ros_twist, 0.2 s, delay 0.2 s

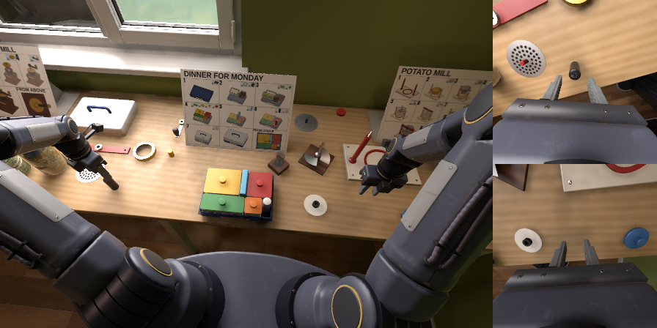R 418 -358 105, 0 0 -100, -1 -100 0, 32. L 410 534 103, 0 0 -100, -42 -91 0, 50. Base. Head 5 57. Camera 42 7 798, 54 5 -84, 9 -100 0

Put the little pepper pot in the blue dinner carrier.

right_twist: {linear: {x: 0.000, y: 0.000, z: 0.000}, angular: {x: 0.00, y: 0.00, z: 0.00}}
right_gripper: {position: 0.032}
left_twist: {linear: {x: 0.000, y: 0.001, z: -0.054}, angular: {x: 0.00, y: 0.00, z: 0.00}}
left_gripper: {position: 0.050}
cmd_vel: {linear: {x: 0.000, y: 0.000}, angular: {z: 0.00}}
head: {pan: 0.00, tilt: 0.00}
